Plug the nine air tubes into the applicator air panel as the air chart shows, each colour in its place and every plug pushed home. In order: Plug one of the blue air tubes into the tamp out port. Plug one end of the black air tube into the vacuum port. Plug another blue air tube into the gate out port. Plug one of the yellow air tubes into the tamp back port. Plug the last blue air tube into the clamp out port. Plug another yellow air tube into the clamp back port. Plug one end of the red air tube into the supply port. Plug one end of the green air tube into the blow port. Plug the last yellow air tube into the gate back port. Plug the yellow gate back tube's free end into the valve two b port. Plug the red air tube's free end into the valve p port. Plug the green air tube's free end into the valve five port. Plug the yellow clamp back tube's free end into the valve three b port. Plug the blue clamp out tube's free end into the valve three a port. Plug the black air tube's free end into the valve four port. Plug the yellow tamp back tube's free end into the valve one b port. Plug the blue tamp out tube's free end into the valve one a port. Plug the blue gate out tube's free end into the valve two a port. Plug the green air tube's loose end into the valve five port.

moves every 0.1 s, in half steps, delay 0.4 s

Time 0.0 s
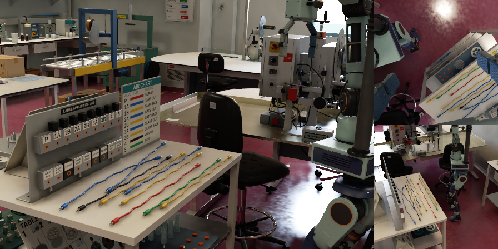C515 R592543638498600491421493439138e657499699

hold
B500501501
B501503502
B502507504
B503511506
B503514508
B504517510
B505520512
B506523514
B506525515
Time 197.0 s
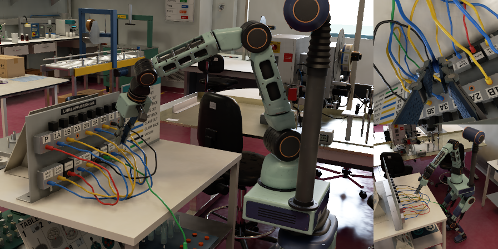C515 R444617642467588535428501431013e550526619

R454524523499484502500
R475516514499492502500
hold
R502498501
hold
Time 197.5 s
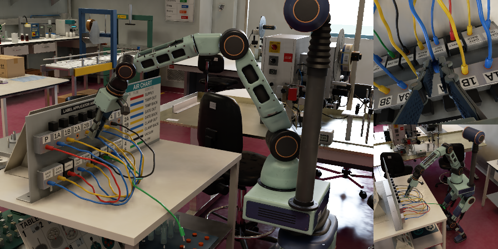C515 R421617652457587524451500413013e536533625

hold
hold
hold
hold
hold
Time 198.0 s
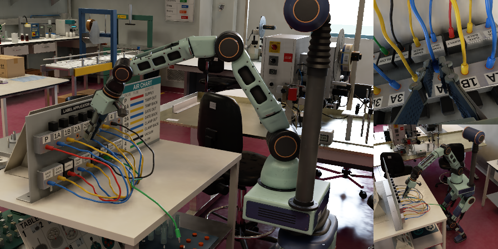C515 R418619653456587523454500411013e534534627

hold
hold
hold
R494498500
R489496501
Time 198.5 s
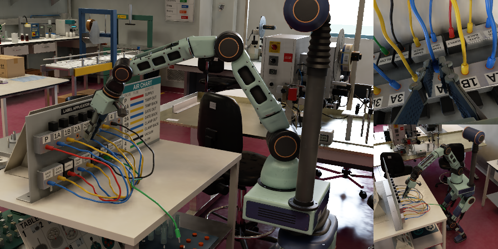C515 R418619653456587523454500411013e534534627

R487498503
R486498506
R483500510
R478500511
R476500512501500502500
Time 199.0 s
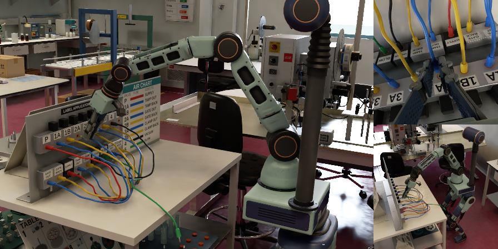C515 R417619653456587523454500411013e533535627

R473500513503500505500
R473500513504500507500
R471502515
R476502512502498507500
R481502509
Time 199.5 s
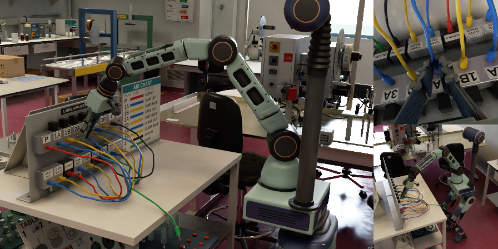C515 R413619655457587522454500411013e529538628

R488500505501500502500
R496500501500500500500
R500500500500500500500
R502500499
R502500499500500500500
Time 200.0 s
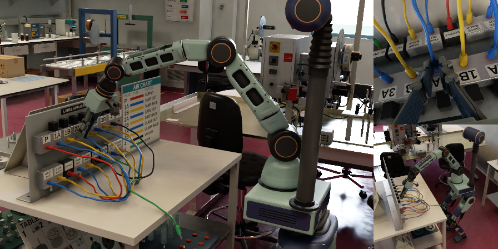C515 R411619656455586523454500411013e528539629

hold
hold
R502500499500500500513
hold
hold
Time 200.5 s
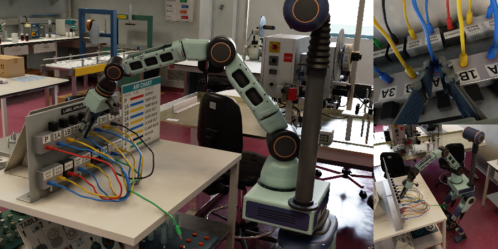C515 R411619656456587523454500411013e528538629

hold
hold
hold
R507488496
R519468491
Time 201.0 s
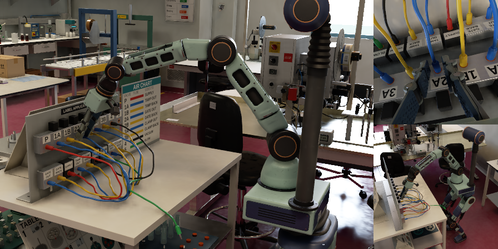C515 R412619656456587523454500411026e529538629

R543446479500500500524
R567432467
R584428457
R592432453
R582442458
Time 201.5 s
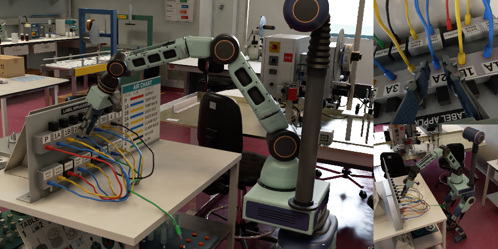C515 R415614654456587523454500411026e531536628

R567456469
R541472480
R515490490
R503500497499500498500
hold
